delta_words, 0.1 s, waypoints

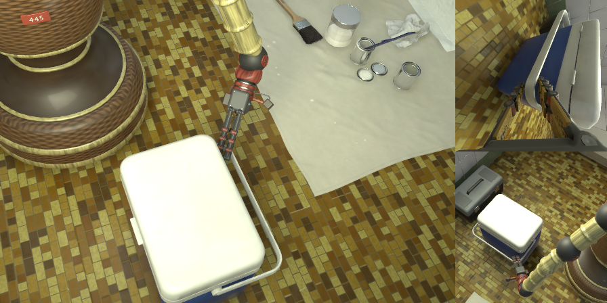R 95 1121 655, -24 57 -78, -22 -82 -53, 33. Camera 1340, 8 86 50, 100 -9 0

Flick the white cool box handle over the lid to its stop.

R up 10 tipaway 0
